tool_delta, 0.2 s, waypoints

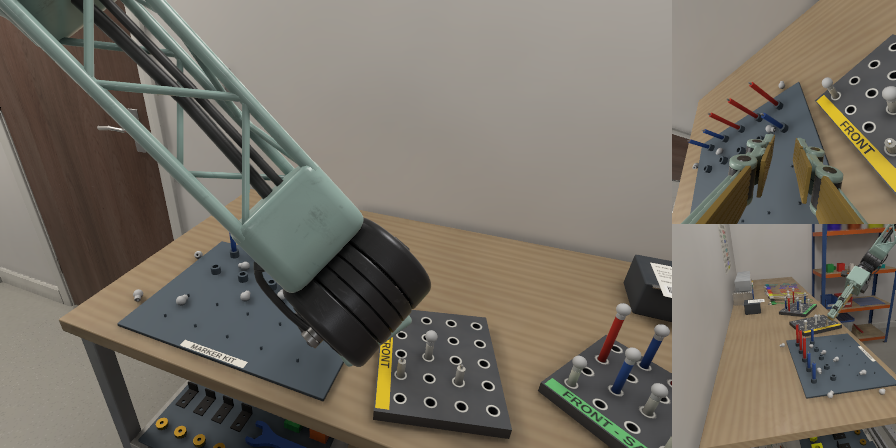R 6 423 514, -3 66 75, 56 64 -53, 28. Base. Camera 547, 0 48 87, 100 -1 0

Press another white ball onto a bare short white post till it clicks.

R479480509499502528500 B500500500
